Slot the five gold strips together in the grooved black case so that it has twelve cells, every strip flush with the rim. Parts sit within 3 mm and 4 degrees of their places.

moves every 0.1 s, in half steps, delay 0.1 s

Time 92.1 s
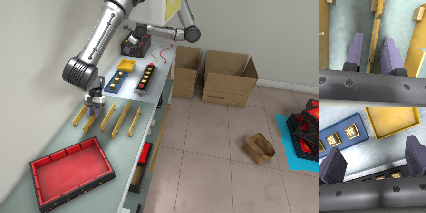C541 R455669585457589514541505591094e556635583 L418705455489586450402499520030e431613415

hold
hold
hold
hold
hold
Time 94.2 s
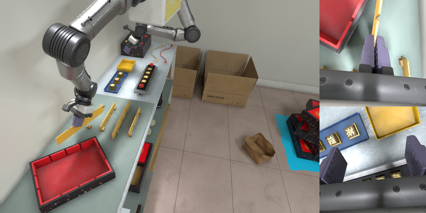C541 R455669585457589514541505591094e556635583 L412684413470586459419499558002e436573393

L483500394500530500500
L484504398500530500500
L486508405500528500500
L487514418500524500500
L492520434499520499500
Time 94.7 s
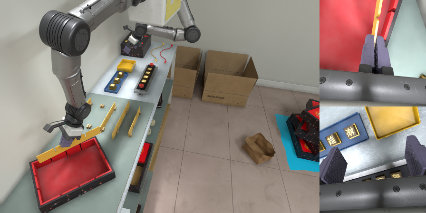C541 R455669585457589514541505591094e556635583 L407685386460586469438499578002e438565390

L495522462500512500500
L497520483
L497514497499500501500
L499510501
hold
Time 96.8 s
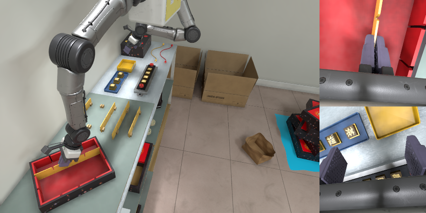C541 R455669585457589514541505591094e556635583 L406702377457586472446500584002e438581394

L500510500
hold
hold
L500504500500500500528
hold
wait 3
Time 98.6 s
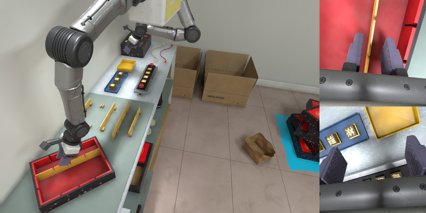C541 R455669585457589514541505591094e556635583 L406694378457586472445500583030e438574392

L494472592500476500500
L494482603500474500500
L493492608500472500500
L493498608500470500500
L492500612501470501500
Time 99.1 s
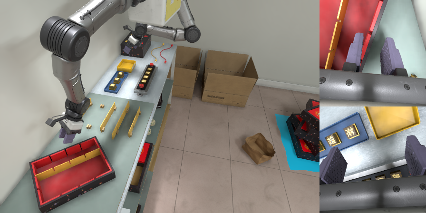C541 R455669585457589514541505591094e556635583 L404686400464586463429500570030e436570392

L493500610500472503500
L493502610499472501500
L493502610500472500500
L495502612500470500500
L495502609499470501500e468572550
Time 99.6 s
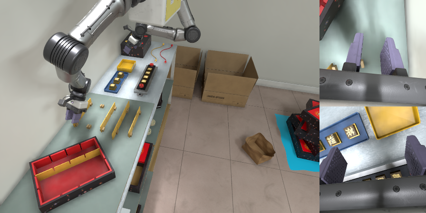C541 R455669585457589514541505591094e556635583 L403686429474585455413500549030e431585399

L496504608499472501500e467572557
R500500500 L493508605499474501500
L494518592500476500500
L497526578500480500500
L498530548500488500500
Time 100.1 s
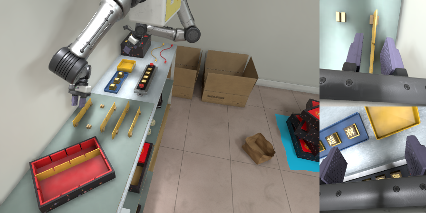C541 R455669585457589514541505591094e556635583 L401688457485585449403499526030e423604413

L499530521500494500500
L500520503
hold
hold
hold
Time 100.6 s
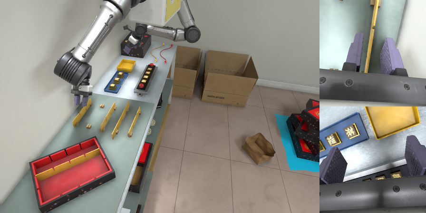C541 R455669585457589514541505591094e556635583 L401694463489585448402499520030e422611420

L500512497
L500524497
L500534500
L500540500
L500538500
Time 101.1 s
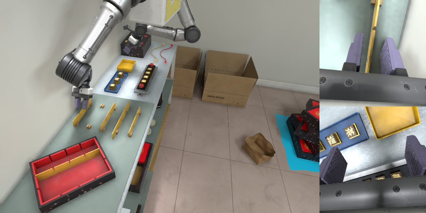C541 R455669585457589514541505591094e556635583 L401699463489585448402499520030e423613421

L500530500
L501516501
hold
hold
L499500499500500500470
hold
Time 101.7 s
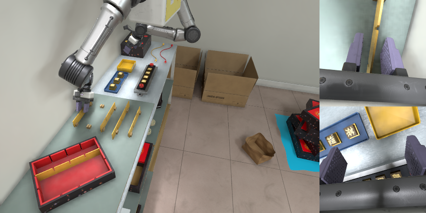C541 R455669585457589514541505591094e556635583 L401704463489585448402499520030e424616424

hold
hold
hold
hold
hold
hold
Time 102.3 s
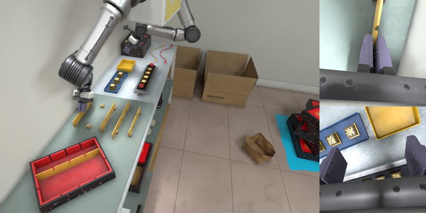C541 R455669585457589514541505591094e556635583 L401704463489585448402499520003e424616424

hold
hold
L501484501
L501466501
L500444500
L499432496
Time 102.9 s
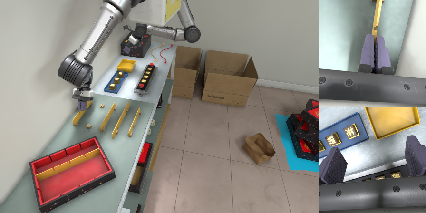C541 R455669585457589514541505591094e556635583 L401701463489585448402499520003e423614423

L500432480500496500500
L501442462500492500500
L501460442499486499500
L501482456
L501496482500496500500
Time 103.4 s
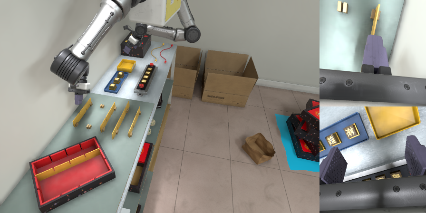C541 R455669585457589514541505591094e556635583 L401686456491585448401499515000e424604413

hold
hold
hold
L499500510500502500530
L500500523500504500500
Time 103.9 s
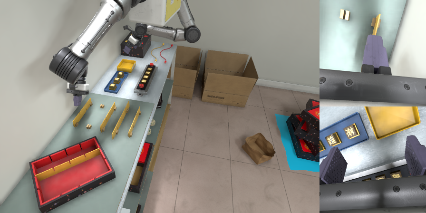C541 R455669585457589514541505591094e556635583 L401685454492585448401499513000e424602412

L501504537500508500500
L499510544500510500500
L499524535500508500500
L499536521
L500538508499502499500
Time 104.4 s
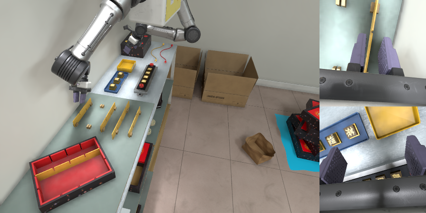C541 R455669585457589514541505591094e556635583 L401688462489585448402499519027e423608417

L500530503
L500516503
hold
hold
hold
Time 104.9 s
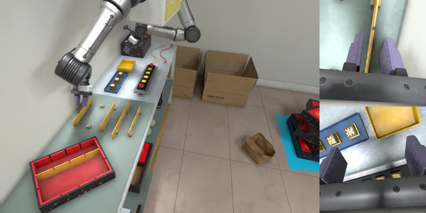C541 R455669585457589514541505591094e556635583 L401694463489585448402500520030e423612420

L500512500
L499524499501500501500
L500536500
L500540500
L500536500
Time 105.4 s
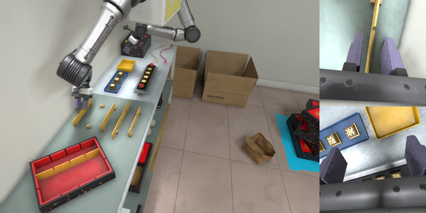C541 R455669585457589514541505591094e556635583 L401700463489585448402499520030e424613422

L500528500499500501500
L500516500
hold
hold
L500500500500500500470
hold
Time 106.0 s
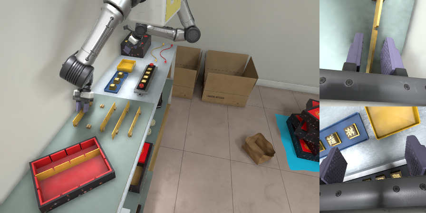C541 R455669585457589514541505591094e556635583 L401705463488584448402499520030e424617424

hold
hold
hold
hold
hold
hold
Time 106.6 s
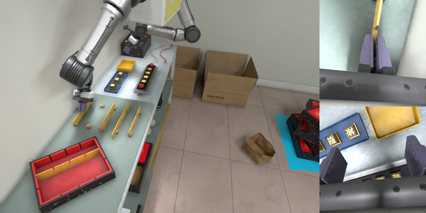C541 R455669585457589514541505591094e556635583 L401705463488584448402499520002e424617424

hold
hold
L500486500
L500468500
L499444499
L499430496
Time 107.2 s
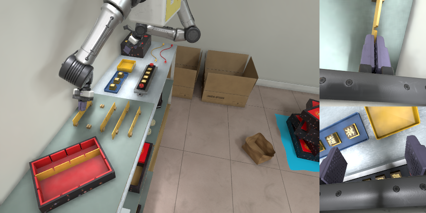C541 R455669585457589514541505591094e556635583 L401702463488585448402499520002e424615423

L500430483500496500500
L501442462500492500500
L502458432500486500500
L503472411501480499500
L504484398500476497500
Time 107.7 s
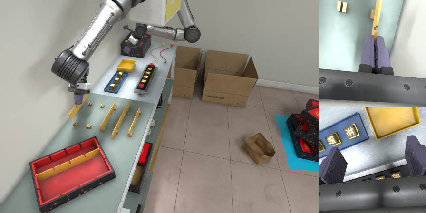C541 R455669585457589514541505591094e556635583 L401686456491585448401498515002e424604413

L503492394499476499500
L503496391500476500500
L503498391500476500500
L503500388500476500500
L503500391500476500500
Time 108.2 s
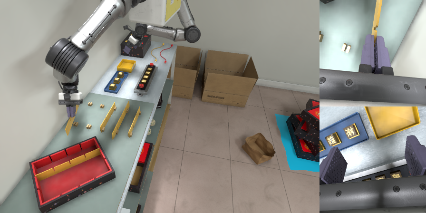C541 R455669585457589514541505591094e556635583 L402683428503585447400500493002e430589400

L503498391500476500500
L503498391500476500500
L503500391500476500500
L503500391500476500500
L503500394500476500500
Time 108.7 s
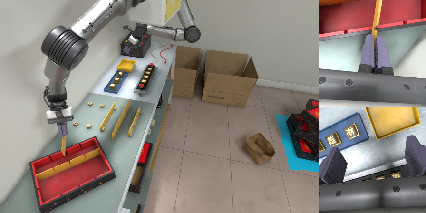C541 R455669585457589514541505591094e556635583 L403684399515585449404500471002e433577395

L503500394500476500500
L503504400500478500500
L503508405500480500500
L503516419500482500500
L500520436500486500500
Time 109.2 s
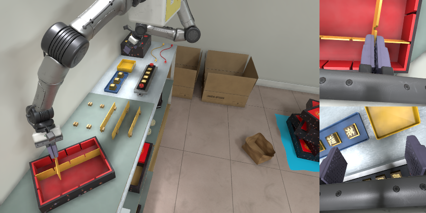C541 R455669585457589514541505591094e556635583 L403684372525585454412500452002e434575394

L499522463499492501500
L498520484
L500514497
L500510500
hold
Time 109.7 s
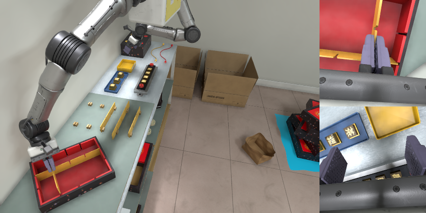C541 R455669585457589514541505591094e556635583 L404689363528585455416499446002e434582396

hold
hold
L500506500e490504504
L499514501500500497500e492514509
L499518501
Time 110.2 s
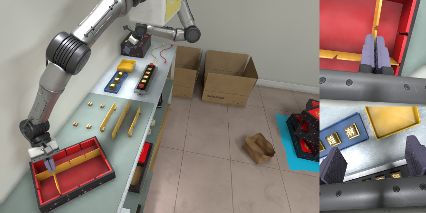C541 R455669585457589514541505591094e556635583 L404691363528585455416499446002e433584397

L501520501
L501520499
L500524500
L499528501
L501530501
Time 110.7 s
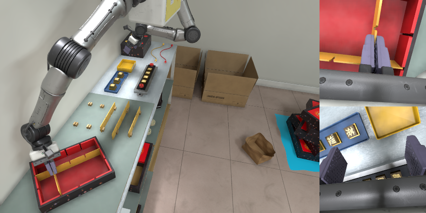C541 R455669585457589514541505591094e556635583 L403695363529585455416501446002e433588399

L501530501
L500528500
L500524500
L500520500
hold
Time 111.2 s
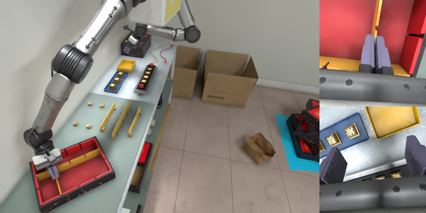C541 R455669585457589514541505591094e556635583 L403702363529585456416500446002e432596403

hold
L500504500499500501500
hold
hold
L500504500500500500528
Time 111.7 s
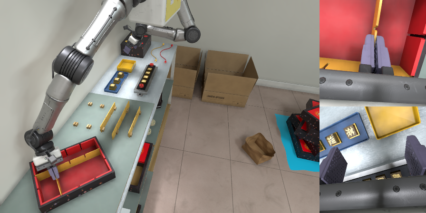C541 R455669585457589514541505591094e556635583 L403703363529584455416500446002e432597403

hold
hold
hold
hold
hold
L500496500
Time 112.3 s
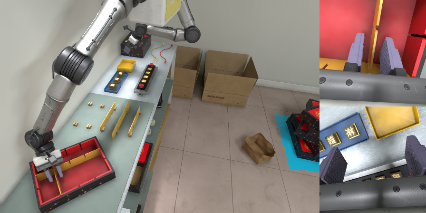C541 R455669585457589514541505591094e556635583 L403704363529584455416500446030e432598404

L500484500
L500468500
L501448504
L504436513500502500500
L515442537500510500500
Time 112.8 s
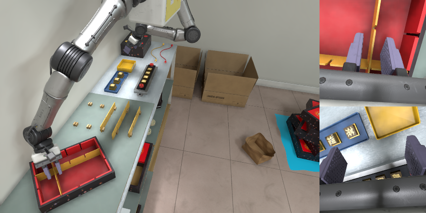C541 R455669585457589514541505591094e556635583 L404698363529584455416500446030e433590400

L525454563500516500500
L534470586503520500500
L537482597503522500500
L537492603503524500500
L538498604503524500500
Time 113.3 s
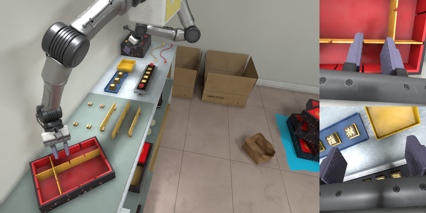C541 R455669585457589514541505591094e556635583 L410686380522585452409500459030e435574393

L538502604501524501500
L540502605500524500500
L540502605501526499500
L538502604503526500500
L538502604503524500500
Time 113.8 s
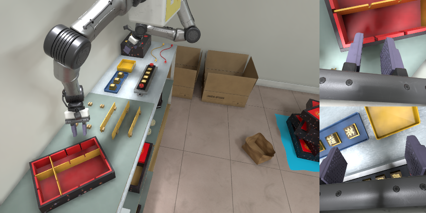C541 R455669585457589514541505591094e556635583 L421686410509586449401500483030e436579394

L540502605503524500500e495550520
L540502605500524500500
L536502604500524500500
L537506603501524499500
L537510597503524500500
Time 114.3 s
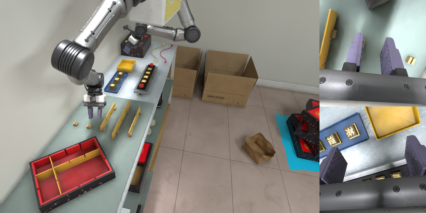C541 R455669585457589514541505591094e556635583 L430686435498586449400500503030e435591399

L532518587501520501500
L527528570500516500500
L516532544500510500500
L507530518501506499500
L501518501
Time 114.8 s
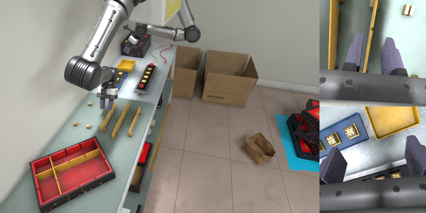C541 R455669585457589515541505591094e556635583 L437692456490587451402499519030e437608409

L499508499500500500500
hold
hold
L501510499
L501522499
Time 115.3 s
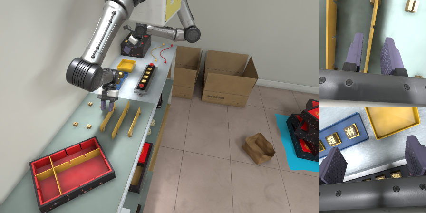C541 R455669585457589514541505591094e556635583 L437694456490587451402499520030e437610410

L501534501
L501540501
L500538500
L500528500
L500516500
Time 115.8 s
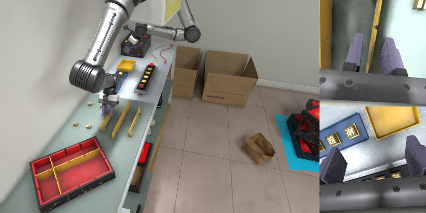C541 R455669585457589514541505591094e556635583 L438703456490587451402500520030e438614413

hold
hold
L500498500500500500470
hold
hold
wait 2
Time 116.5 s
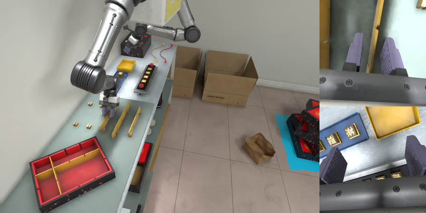C541 R455669585457589514541505591094e556635583 L438705456490587451402500520030e438615413

hold
hold
hold
L500500500
hold
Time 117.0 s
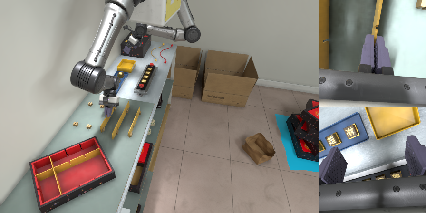C541 R455669585457589514541505591094e556635583 L438705456490587451402499520002e438615413

hold
L500486500
L500468500
L500446500
L499432496
L497432483500496500500
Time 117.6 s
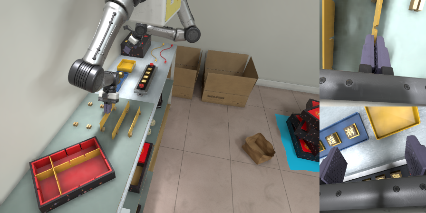C541 R455669585457589514541505591094e556635583 L438696456490587452402499520002e438612411

L492444465500490500500
L485458438500484500500
L478470417500478500500
L476482401500474500500
L476490399500474500500
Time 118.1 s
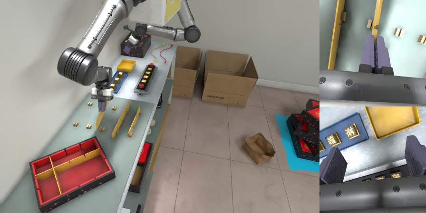C541 R455669585457589514541505591094e556635583 L433684439497587451400499504002e436592399

L476496399500474500500
L474498397500472500500
L473500396500472500500
L474500394499472499500
L476500396499472499500
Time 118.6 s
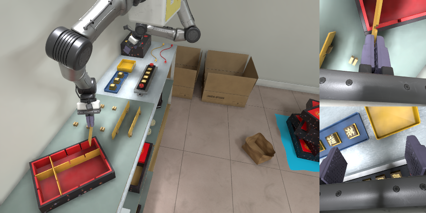C541 R455669585457589514541505591094e556635583 L427684414509587451402500482002e437577393

L476498399500472500500
L474500400500474500500
L474502400500474500500
L476504404500476500500
L477506411500476500500
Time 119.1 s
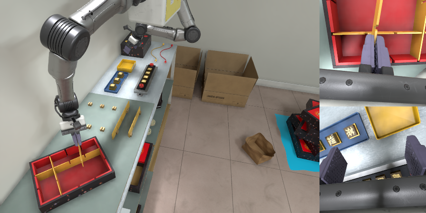C541 R455669585457589514541505591094e556635583 L421684388521587455409500458002e437568391

L482514424500480500500
L485522441500484500500
L491522466500490500500
L496518487
L500514497
